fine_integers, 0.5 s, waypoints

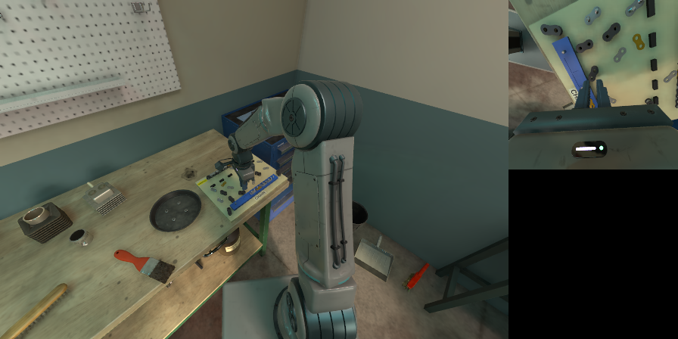R 505 130 65, 0 0 -100, 93 36 0, 11. Base. Camera 5 141 643, 71 -8 -70, -11 -99 0
50539,12984,6487,-17815,-25868,-37,1121,0,0,0

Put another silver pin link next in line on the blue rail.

52877,23733,6011,-25973,-17571,-78,988,-14,0,1
